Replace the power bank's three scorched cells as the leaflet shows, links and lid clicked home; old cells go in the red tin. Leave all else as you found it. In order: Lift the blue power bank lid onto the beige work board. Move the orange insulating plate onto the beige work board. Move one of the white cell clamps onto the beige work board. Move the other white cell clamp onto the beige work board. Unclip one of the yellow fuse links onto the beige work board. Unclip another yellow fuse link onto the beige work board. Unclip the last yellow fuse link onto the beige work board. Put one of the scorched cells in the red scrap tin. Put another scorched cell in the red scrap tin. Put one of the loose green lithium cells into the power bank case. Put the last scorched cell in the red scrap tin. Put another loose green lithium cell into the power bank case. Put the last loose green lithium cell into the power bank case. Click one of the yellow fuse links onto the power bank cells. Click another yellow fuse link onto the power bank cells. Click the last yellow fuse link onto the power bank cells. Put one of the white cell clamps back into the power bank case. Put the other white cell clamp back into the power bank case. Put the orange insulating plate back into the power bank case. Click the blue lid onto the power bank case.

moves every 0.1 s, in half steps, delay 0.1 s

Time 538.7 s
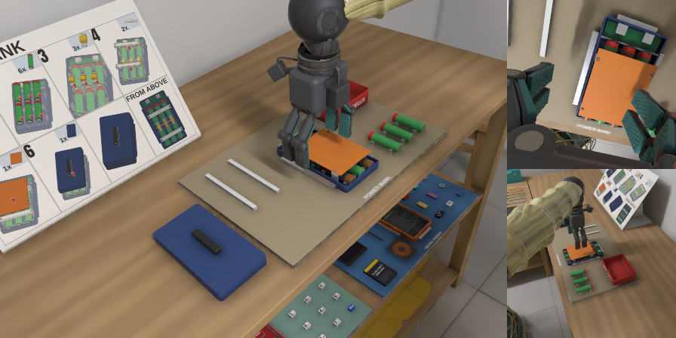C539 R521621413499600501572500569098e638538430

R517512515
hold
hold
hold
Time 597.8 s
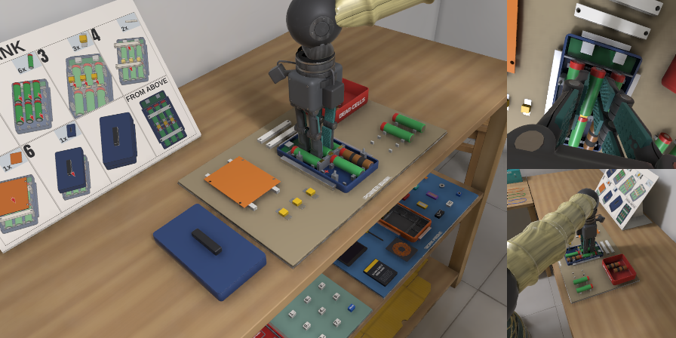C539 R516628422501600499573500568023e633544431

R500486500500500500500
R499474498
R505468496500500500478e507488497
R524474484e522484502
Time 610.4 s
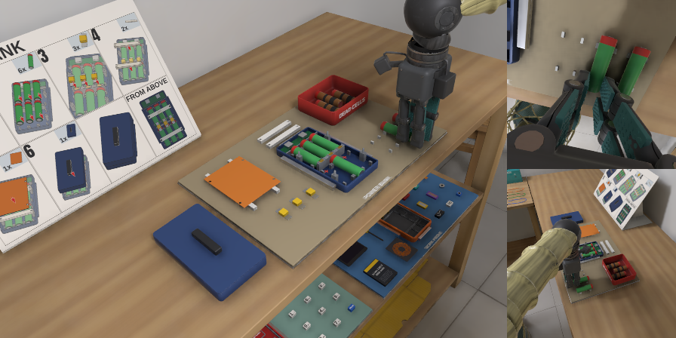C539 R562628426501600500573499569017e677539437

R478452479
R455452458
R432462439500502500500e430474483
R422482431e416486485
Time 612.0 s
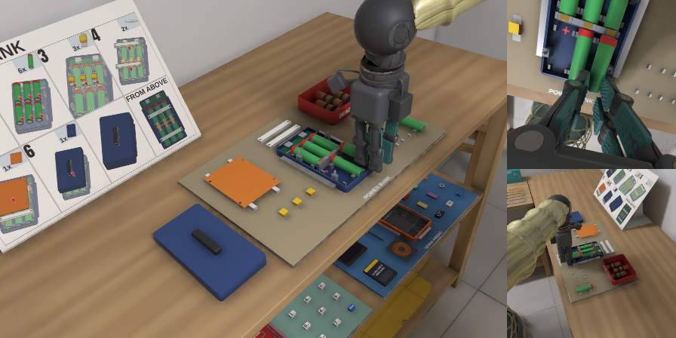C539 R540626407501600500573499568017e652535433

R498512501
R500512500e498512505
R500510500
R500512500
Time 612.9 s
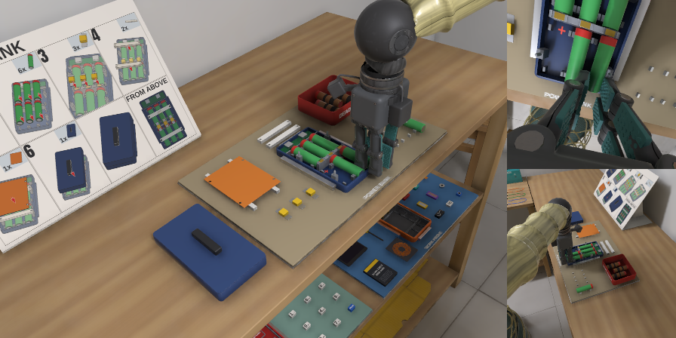C539 R540628407501600500573500568020e652537433

R499490498
R499482498
R500474500
R503470503498500501504e512490497
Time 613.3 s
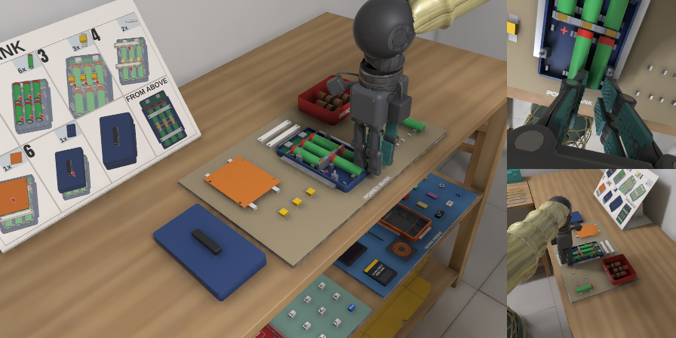C539 R540625407501600500573499568022e652535432

R517474515e528496504
R536480530e547500509
R556486546e566502512
R567492557e576504512
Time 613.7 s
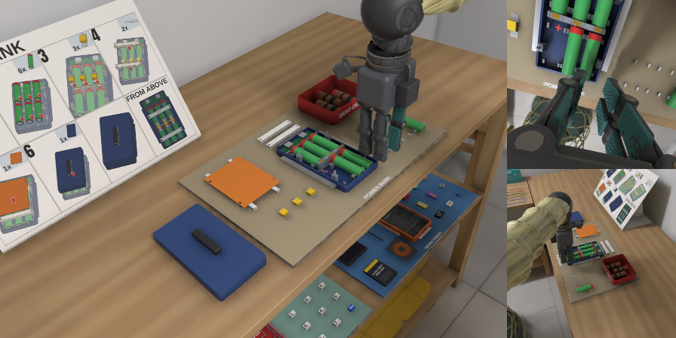C539 R547620413501600499573500568026e662534434

R573498561e580508510
R572504559502500499500e579512508
R566508555e572514507
R559510549e563514506
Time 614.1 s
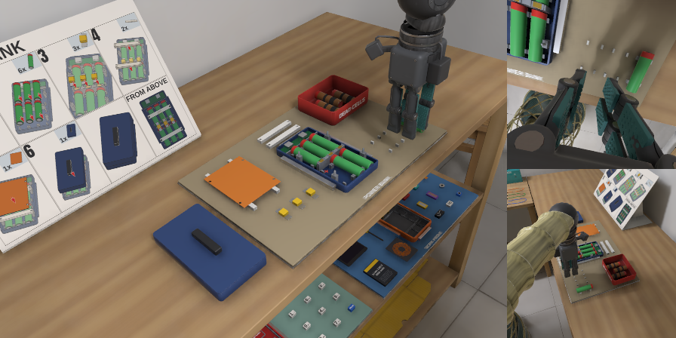C539 R561621424500600500573500569026e679537436

R543514536
R527516523
R511510511
R503504503
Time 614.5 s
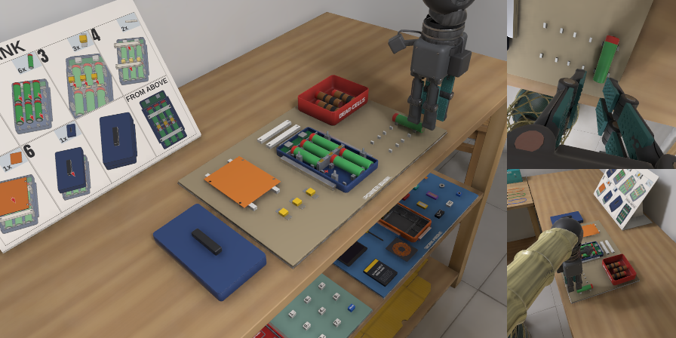C539 R569624432501600500573500568026e686539436

hold
hold
R500514504
R501528508
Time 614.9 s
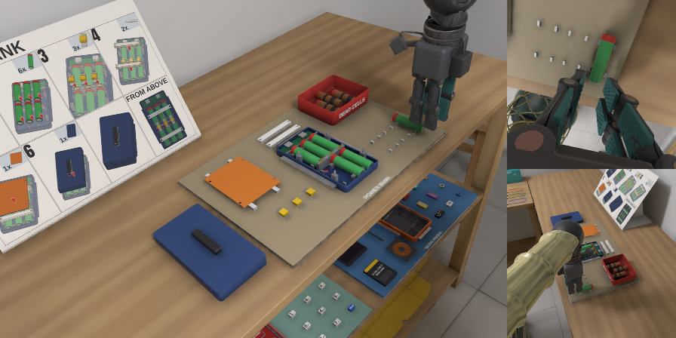C539 R570624432501600500573499568026e686539436

R500528506e499518507
R498520501
R499512498
R499508498
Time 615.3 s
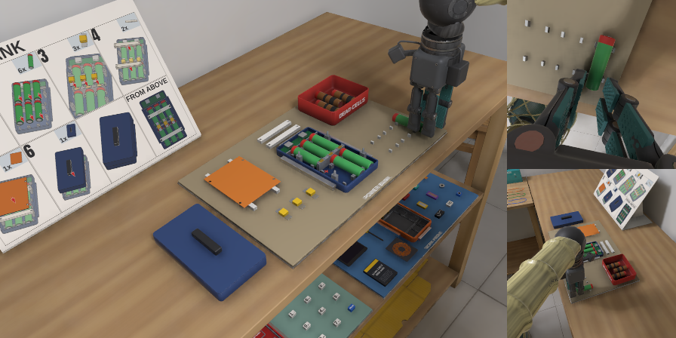C539 R570630433501600500573499568026e686542438

hold
R500500500
R500498500500498500484
hold
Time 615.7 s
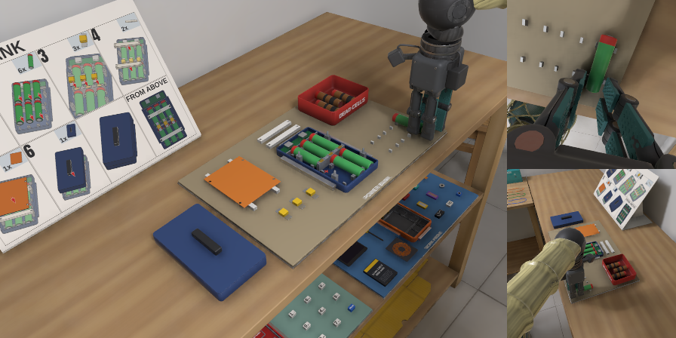C539 R570630433501600500573499569026e686542438

R500500500500500500500
hold
hold
hold
R499494498
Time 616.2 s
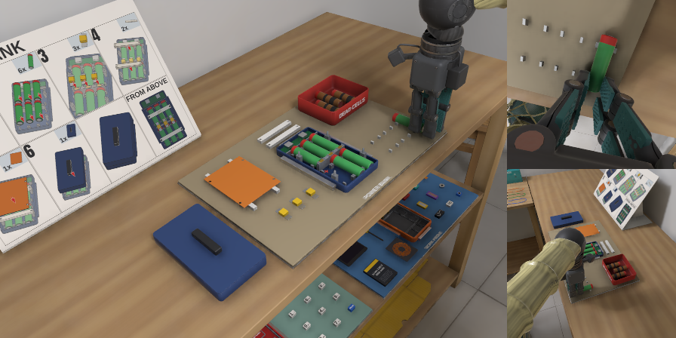C539 R570630433501600500572499569017e686542438

R497486497
R489470489
R476458478e482482494
R453456459e456478492
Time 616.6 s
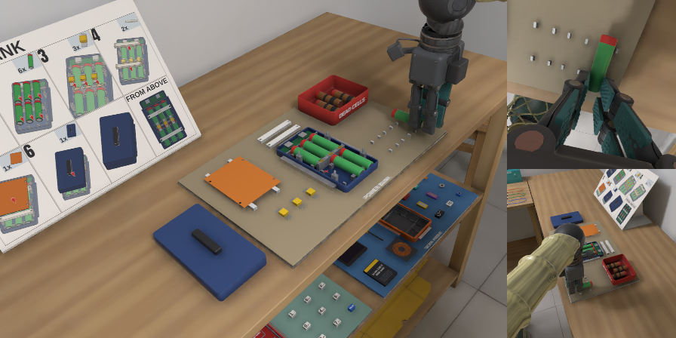C539 R567624431501600500572500569017e684539437

R434464441e433474489
R423474430e417476487
R420484427e414480486
R420492427e411486485
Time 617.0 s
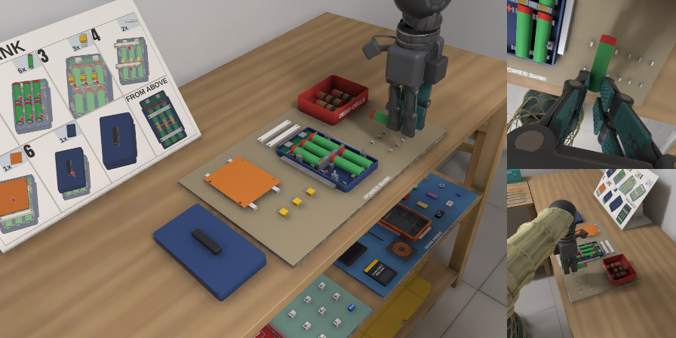C539 R551619417502600500572499569017e667534434

R420500427e411492483
R423508430e413496482
R430514436e419500482
R448520452499502503500e439508488
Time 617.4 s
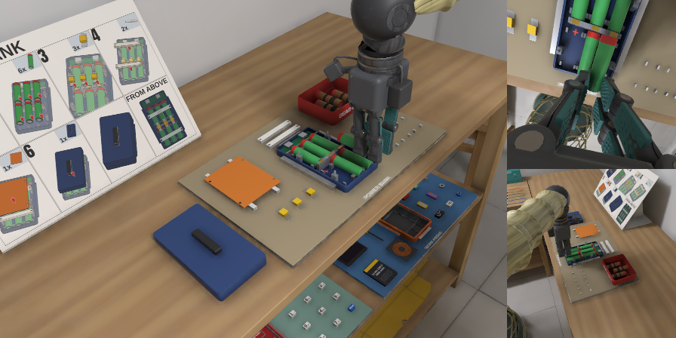C539 R535620402502600500572499569017e647532430

R468524470
R486516488
R497504497500500500500
hold
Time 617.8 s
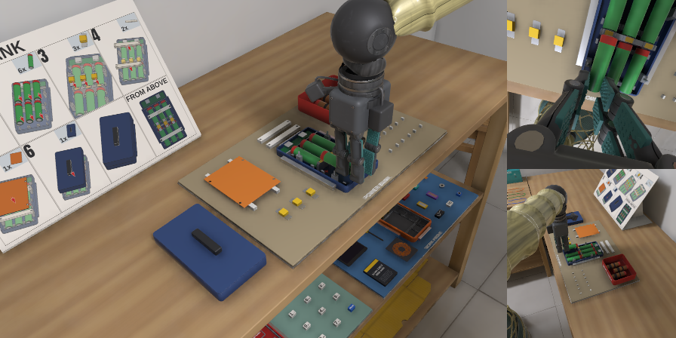C539 R530623398501600500573500568017e642534429

hold
R502508499
R502516499500498500500
R500514500
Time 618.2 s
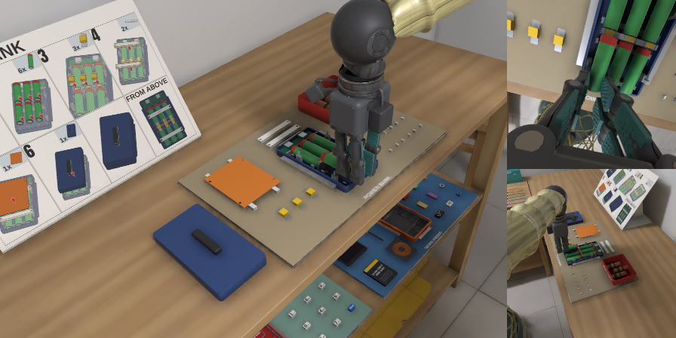C539 R530625398501600500573499569017e641534429

R499510503
R499510503
R500512500
R499512498
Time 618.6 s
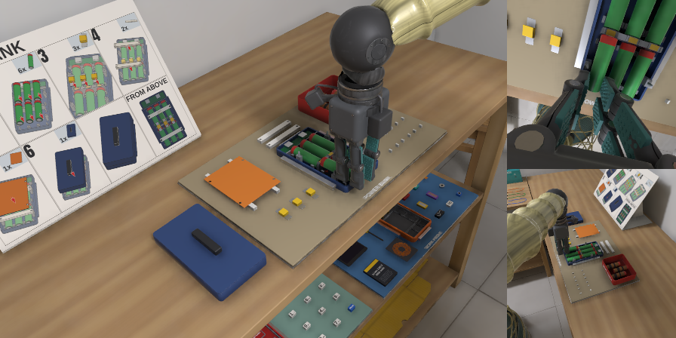C539 R530628398501600500573499569017e641535430

R500512500e498512505
hold
hold
R500500500499500498510
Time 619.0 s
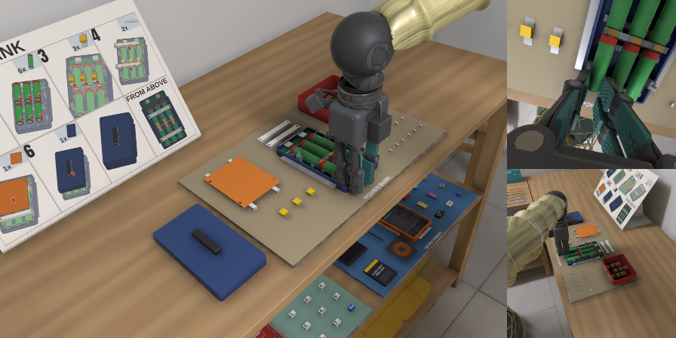C539 R530629398501600500572500569017e641536430

R500496500499500498505
R502490499
R502482499
R500472500
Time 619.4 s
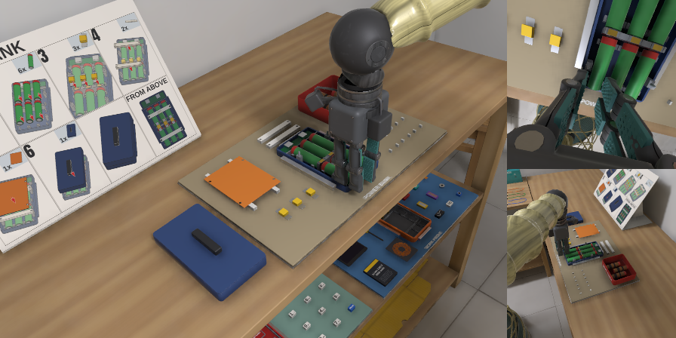C539 R530626398501600499572500569022e641535430

R496470500
R476478495e482498492
R452488488e456506488
R429498484e433510480
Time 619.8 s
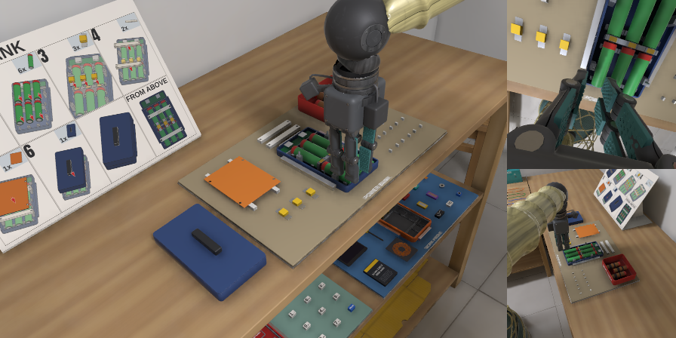C539 R523622396502600499573499569022e637534428

R417504482e425512475
R419510482e427516474
R428514482501502502500e434518475
R447518487e452518483
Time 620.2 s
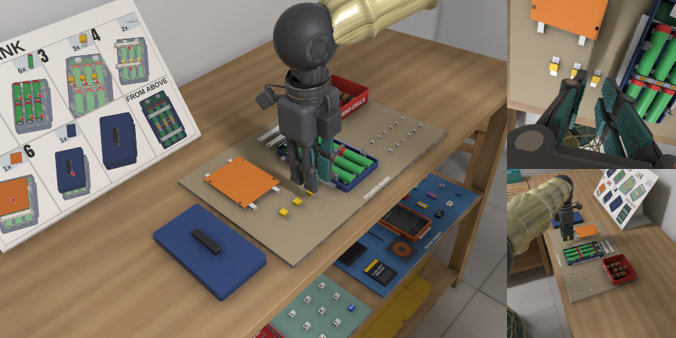C539 R508624393502600499573499568022e621538422

R469520493e470514491
R487514499e488508496
Re497502499
R500498500
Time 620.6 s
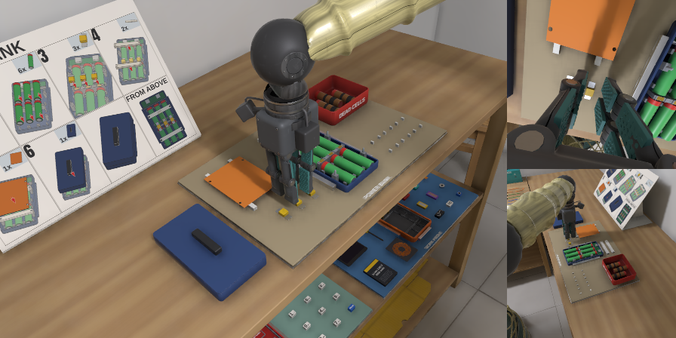C539 R503627393501600499573500568022e616540421

hold
R500502500
R500514500501498502500
R498526501
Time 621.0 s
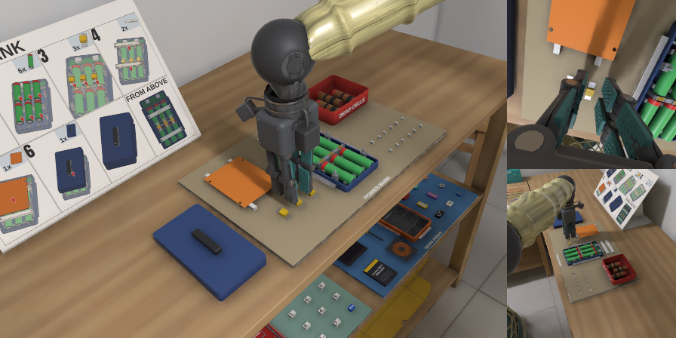C539 R503628392500600500573500569022e616540421

R498524501e493514503
R500516500e495512504
Re496506502
hold
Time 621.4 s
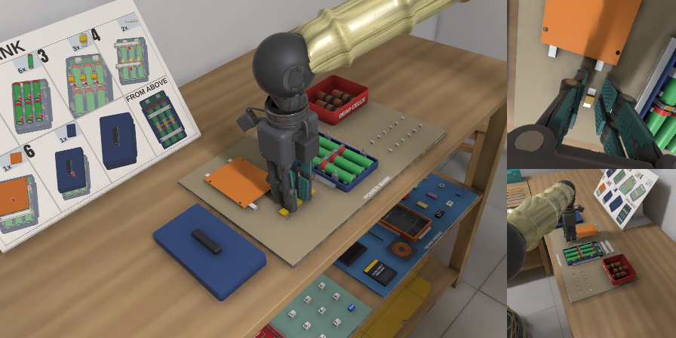C539 R503631393500600500573500569022e616542422

R499500498500500500478
hold
hold
hold
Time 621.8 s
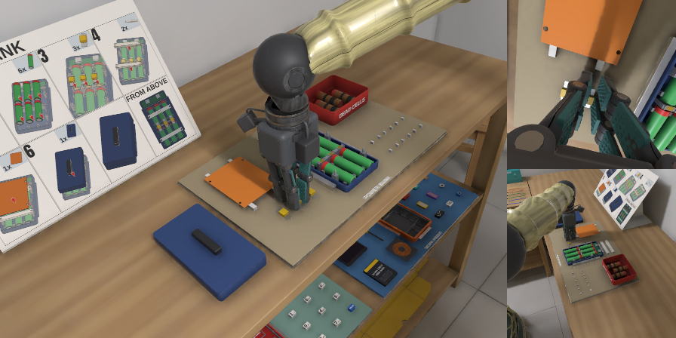C539 R503631392500600500573500569011e616542422

hold
hold
R500490500
R502480504
R511472515
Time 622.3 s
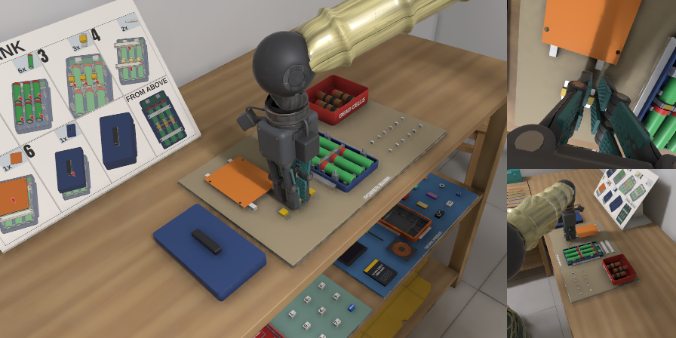C539 R504629393500600500572500569011e616541421

R521468530e531488511
R537470554e548492521
R550478574e562496529
R555486581e562500531
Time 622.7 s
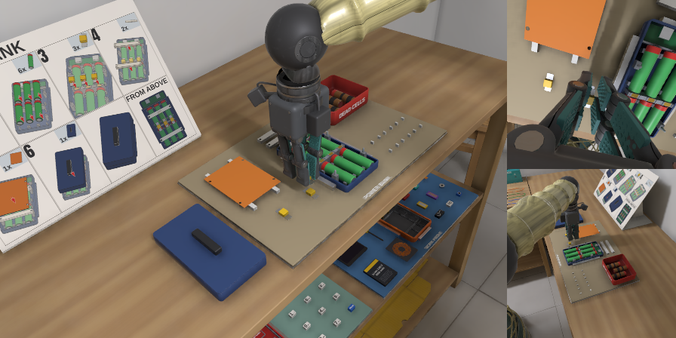C539 R511623404500600500573500569011e626539426

R551494576e557504528
R539500558e543506521
R528504541e529504512
R513502521e513502505
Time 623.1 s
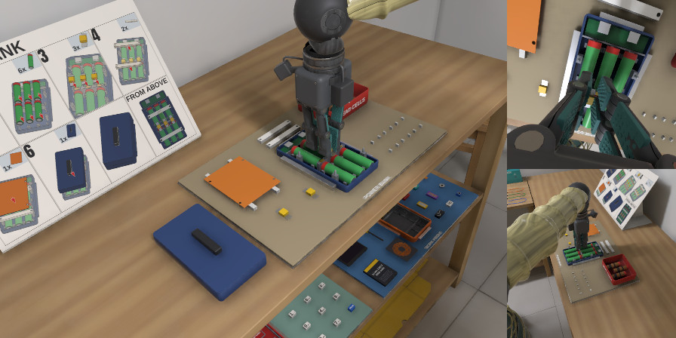C539 R520623417500600499573500569011e637540430

R504500505
hold
hold
R500508500
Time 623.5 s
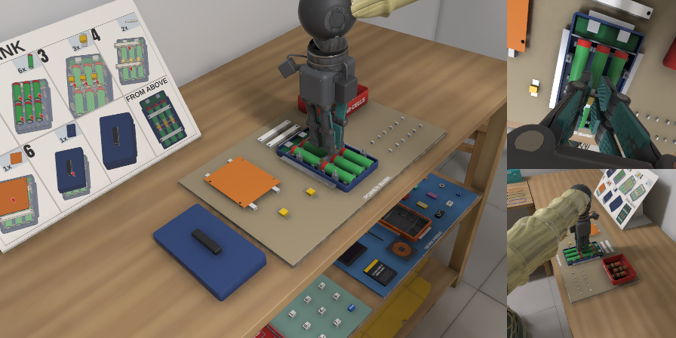C539 R521623418500600500573500569011e637540431

R500516500
R500518500
R500516500
R500516500502498499500
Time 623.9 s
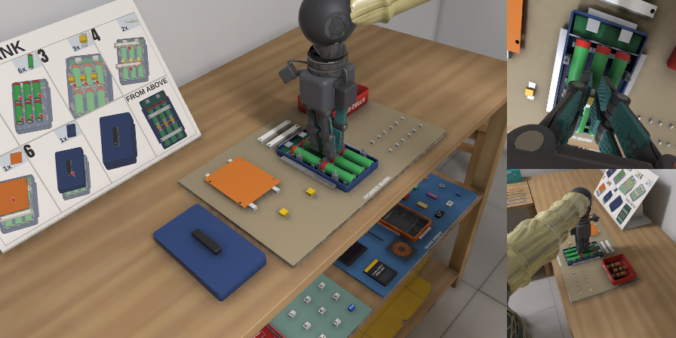C539 R521626418500600500573500569011e637541431

R500520500
R500520500
R500520500500500500500e498514505
Re500514506
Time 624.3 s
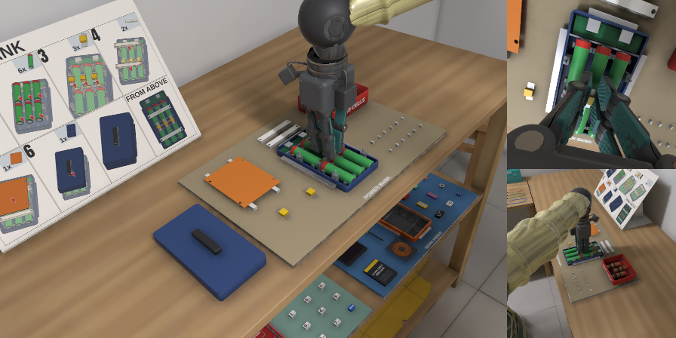C539 R521626418501600500572499569011e637541431

hold
hold
R502510499
R502502499500500500510
R502500499500500500504
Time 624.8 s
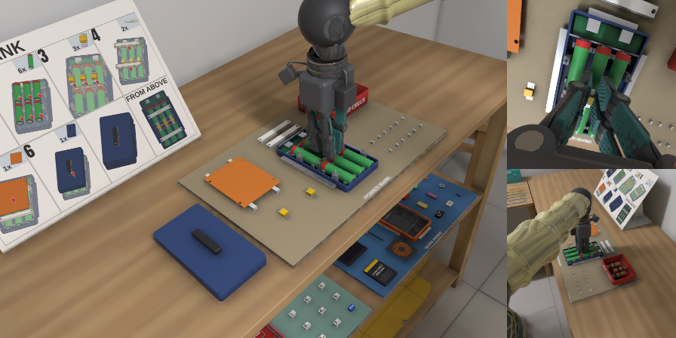C539 R521626418501600500572500569012e637541431

R499498498
hold
hold
hold
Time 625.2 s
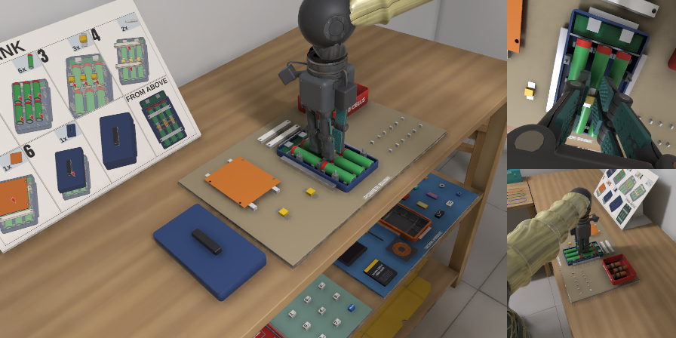C539 R521626418501600500572500569015e637541431

R500498500
R500488500
R498476496500500500507
R487478473e485492491
R471490445e465496484
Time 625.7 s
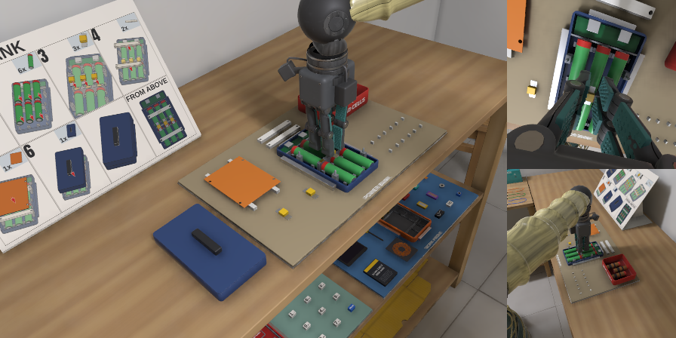C539 R520623417501600500572500569022e636539430

R459504426500502500500e447496476
R455510421e444496474
R466516438e453502480
R480522461e469508489
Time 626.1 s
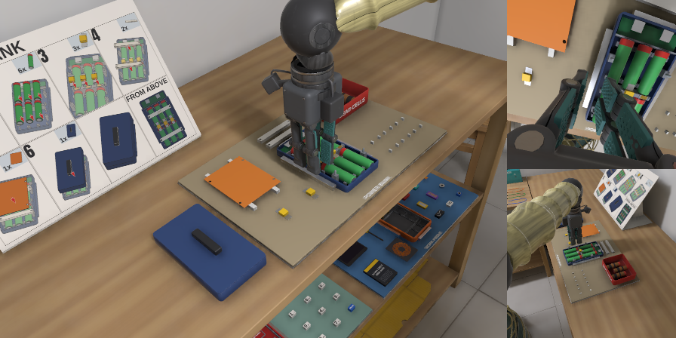C539 R511624401501600500573499569022e625538425

R491516482
hold
hold
hold
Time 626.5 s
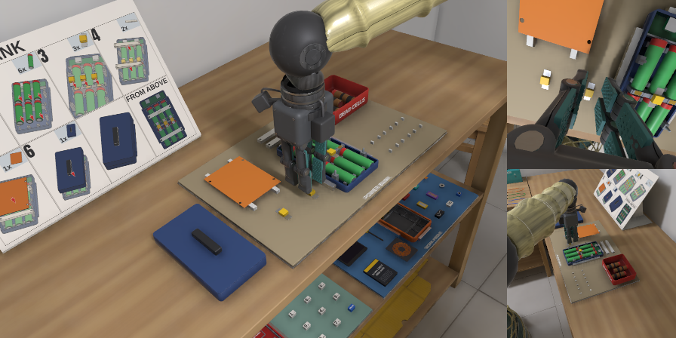C539 R510626398501600500573499569022e623539424

R500514500
R499528498
R499526498
R500514500
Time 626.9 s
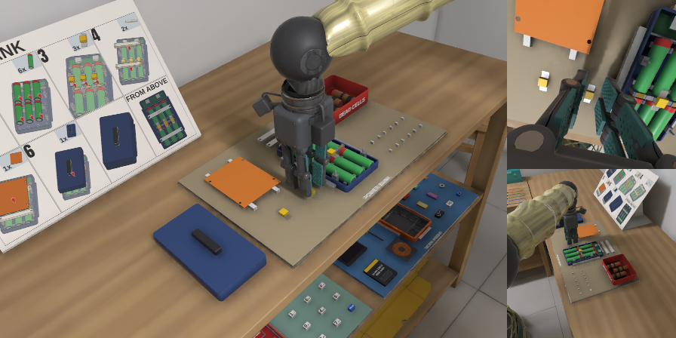C539 R509631398501600500573500569022e622541425

hold
hold
R500500500500500500478
hold
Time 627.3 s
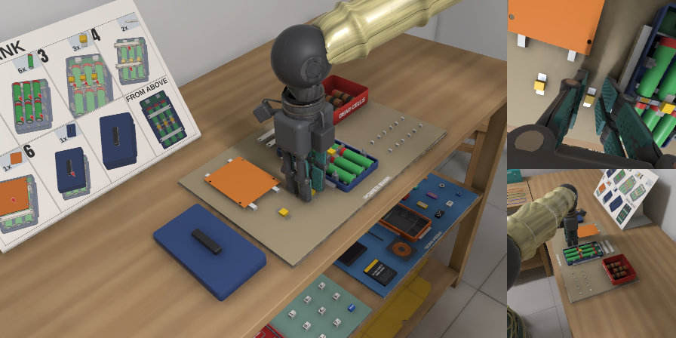C539 R509631398501600500573500569017e622541425

hold
hold
hold
hold
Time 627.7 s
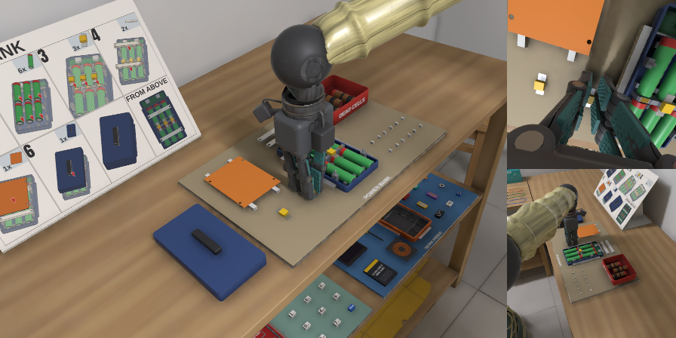C539 R510631398501600500573500569011e622541425

R500492500
R501480502e503496501
R507468512e514490503
R517462525e526488506
R534464551e545490516
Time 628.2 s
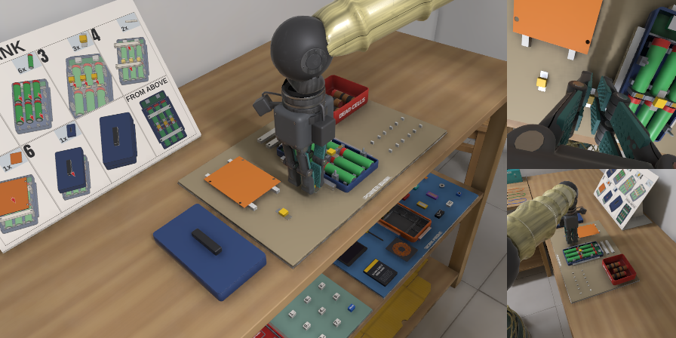C539 R511626400501600500573499569011e625539425

R547472572e559494523
R553486580e561502527
R550498574e556506525
R537506558501498497500e540508518
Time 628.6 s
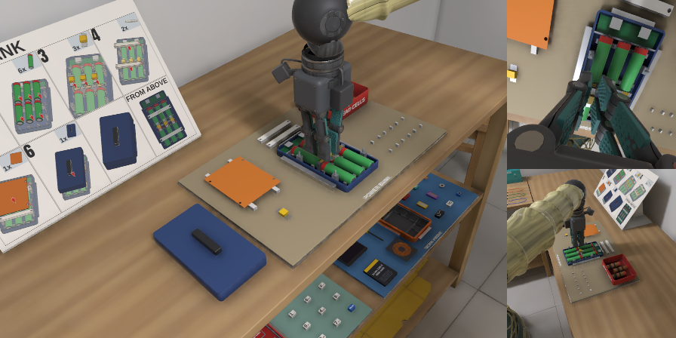C539 R522622417500600500573500569011e639539431

R525510539e525512513
R512508519e511506506
Re504498500
hold
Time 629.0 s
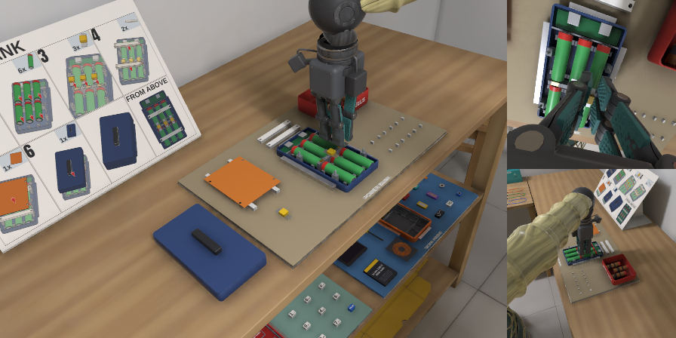C539 R526623422501600500572499569011e642540432

hold
R500508500
R500514500
R497516499
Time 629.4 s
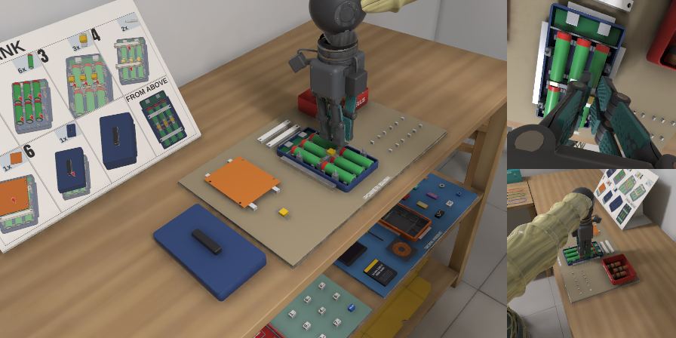C539 R526625422502600500572499569011e642540432

R497516499
R500516500
R500518500
hold
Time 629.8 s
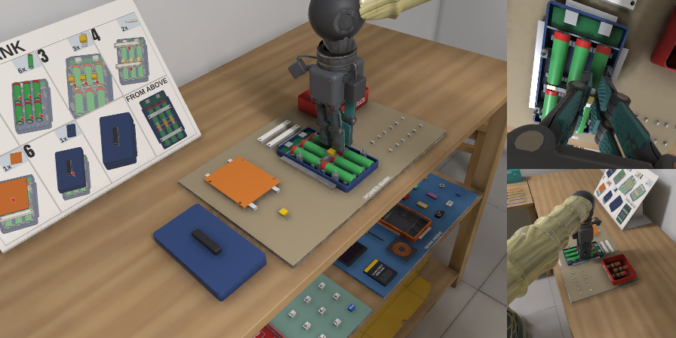C539 R525626422501600500572499569011e641541432

hold
R500520500501500502500
hold
hold
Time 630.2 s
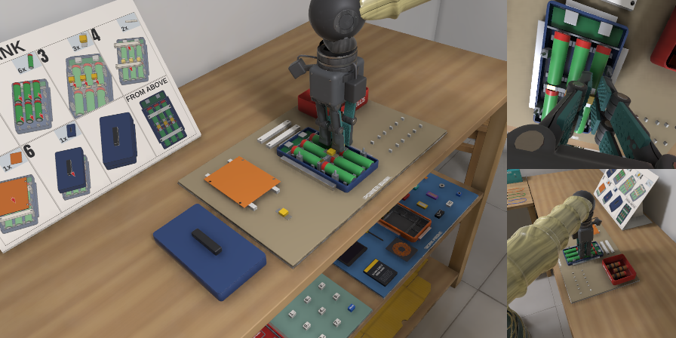C539 R525626422501600500572500569011e642541433

R500510500
R500502500500500500510e501504502
R500500500500500500504
hold
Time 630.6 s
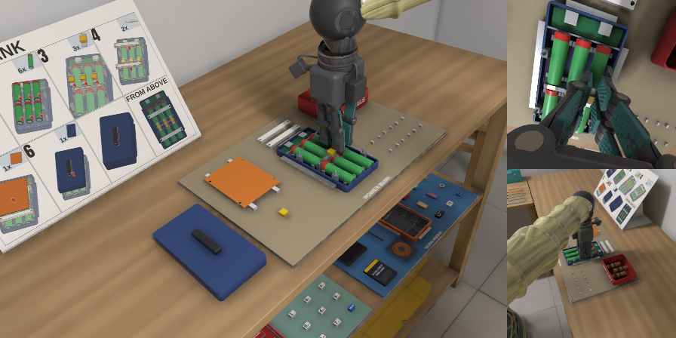C539 R526626422501600500572499569021e642541433

hold
R499498498
R500486500
R498474494500500500510
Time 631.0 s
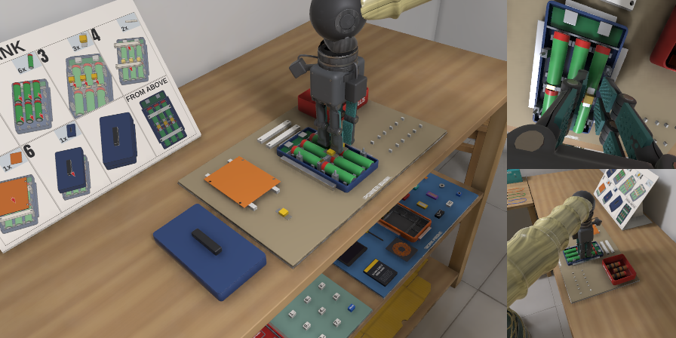C539 R526626422501600500572499569020e642541432

R481472475e485488489
R463480452500500500504e463490483
R448492433e443492476
R439496419500502500500e431494470
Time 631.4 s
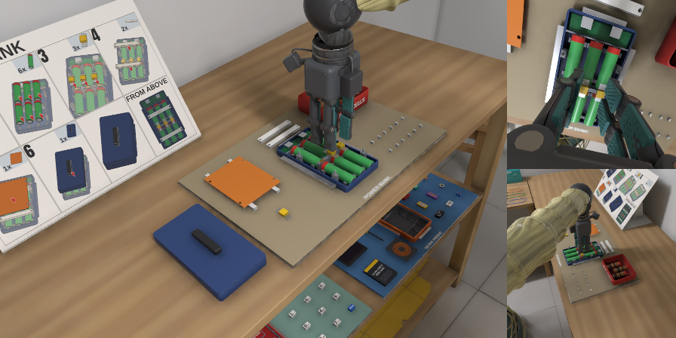C539 R518621413501600500572499569022e635538429

R434502415e425498466
R435506416e425500464
R439512419e427504465
R443518426e434508467
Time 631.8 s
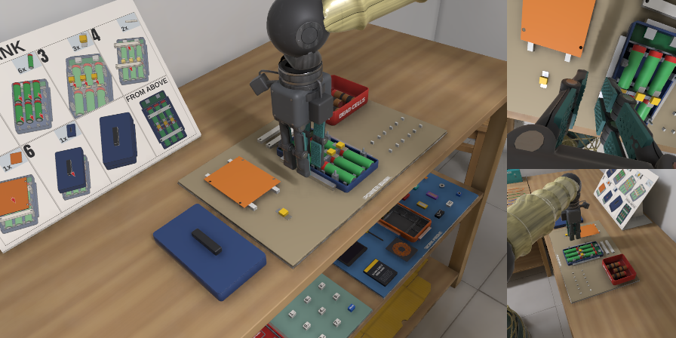C539 R504622395501600500573499569022e618538421

R458522446e450510473
R475524465e468512485
R489516483
hold
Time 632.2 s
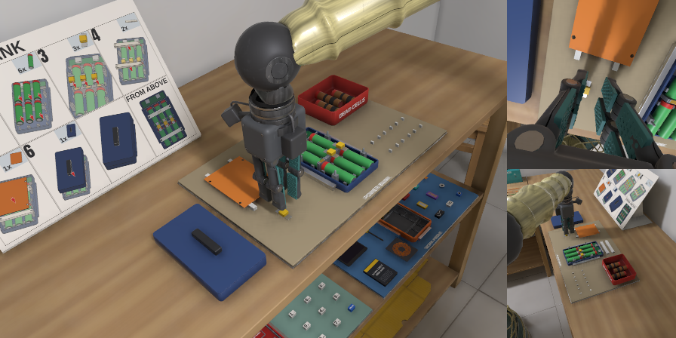C539 R498626387501600500573499569022e610540417

hold
R501498502
hold
hold
